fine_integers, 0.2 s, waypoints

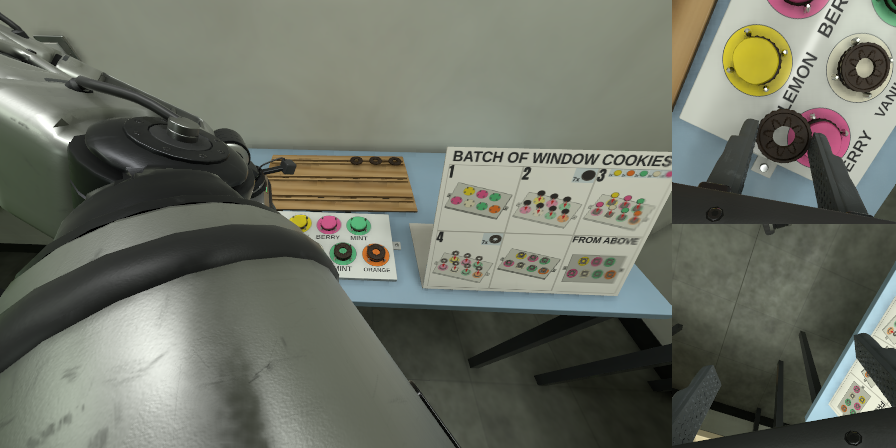R 305 -153 401, 0 0 -100, 0 100 0, 110. L 157 449 66, 18 -6 -98, -35 -94 0, 42. Base. Head 57 50. Camera 82 65 500, 35 54 -77, 84 -54 0
30521,-15251,40075,1,31415,-2,11000,15741,44905,6573,30474,-5509,2910,4189,0,0,0,9955,8722

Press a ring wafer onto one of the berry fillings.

30523,-15249,40025,2,31417,1,11000,14448,42124,5891,29810,-7760,2830,3835,12,-2,0,9941,8716
